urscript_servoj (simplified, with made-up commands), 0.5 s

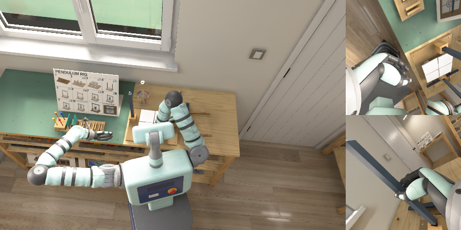R joints 147 19 -139 134 138 -134 -40, 442 -223 228, 94 -35 0, -35 -94 1, 14, tips 13 26 105, 20 52 106, 5 52 106. L joints 48 109 -40 131 159 -57 127, 380 202 178, 3 -99 -13, 3 -13 99, 15, tips 12 -25 104, 20 -53 105, 5 -53 105. Torso joints 166. Base. Camera -348 122 1486, 50 -20 -84, -27 -96 7
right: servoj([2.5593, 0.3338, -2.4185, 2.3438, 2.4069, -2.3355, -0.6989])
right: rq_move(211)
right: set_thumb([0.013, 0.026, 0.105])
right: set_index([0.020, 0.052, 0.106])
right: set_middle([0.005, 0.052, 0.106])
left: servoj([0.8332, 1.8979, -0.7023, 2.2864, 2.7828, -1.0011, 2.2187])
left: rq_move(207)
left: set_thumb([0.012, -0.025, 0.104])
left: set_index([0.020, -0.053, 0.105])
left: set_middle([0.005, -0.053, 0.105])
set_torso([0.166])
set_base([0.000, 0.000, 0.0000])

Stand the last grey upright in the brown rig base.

right: servoj([2.5147, 0.3144, -2.4272, 2.3225, 2.4074, -2.3338, -0.6634])
right: rq_move(254)
right: set_thumb([0.014, 0.034, 0.103])
right: set_index([0.019, 0.048, 0.105])
right: set_middle([0.005, 0.049, 0.105])
left: servoj([0.8352, 1.9018, -0.7003, 2.2881, 2.7870, -1.0017, 2.2185])
left: rq_move(206)
left: set_thumb([0.012, -0.026, 0.104])
left: set_middle([0.005, -0.054, 0.105])
set_torso([0.165])
set_base([0.000, 0.000, 0.0002])
